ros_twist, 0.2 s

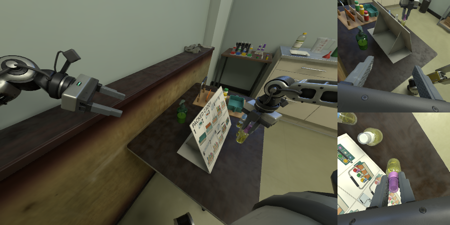R 315 -468 140, 1 2 -100, -99 -15 -1, 19. L 438 27 313, -11 -84 -53, -99 15 -2, 75. Base. Head -19 41. Camera 120 -27 527, 71 -25 -66, -33 -95 0

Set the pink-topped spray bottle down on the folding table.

right_twist: {linear: {x: -0.011, y: -0.026, z: -0.109}, angular: {x: -0.07, y: 0.04, z: 0.45}}
right_gripper: {position: 0.000}
left_twist: {linear: {x: 0.000, y: 0.000, z: 0.000}, angular: {x: 0.00, y: 0.00, z: 0.00}}
left_gripper: {position: 0.075}
cmd_vel: {linear: {x: 0.000, y: 0.000}, angular: {z: 0.00}}
head: {pan: 0.00, tilt: 0.00}
